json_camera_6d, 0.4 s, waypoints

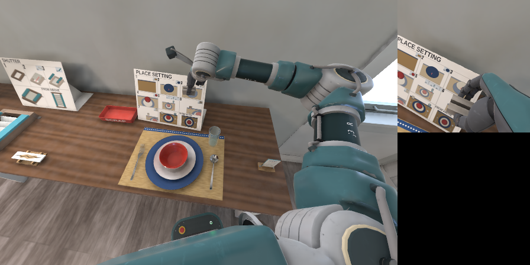R -42 -190 579, -33 49 81, 15 -82 55, 27, tips 15 24 124, 24 66 126, 6 67 126, -10 43 56, -22 42 51. Base. Camera 665, 0 -58 -82
{"arm": {"position": [-0.042, -0.190, 0.579], "rotation": [-0.932, -0.305, -0.197, 0.152, -0.819, 0.553], "gripper": 0.027, "thumb": [0.015, 0.024, 0.124], "index": [0.024, 0.066, 0.126], "middle": [0.006, 0.067, 0.126], "ring": [-0.010, 0.043, 0.056], "little": [-0.022, 0.042, 0.051]}, "base": [0.000, 0.000, 0.000]}

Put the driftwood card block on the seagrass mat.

{"arm": {"position": [-0.191, -0.160, 0.558], "rotation": [-0.930, -0.303, -0.207, 0.142, -0.817, 0.558], "gripper": 0.012, "thumb": [0.016, 0.040, 0.120], "index": [0.023, 0.058, 0.123], "middle": [0.006, 0.059, 0.123], "ring": [-0.010, 0.043, 0.056], "little": [-0.021, 0.041, 0.051]}, "base": [0.000, 0.000, 0.000]}
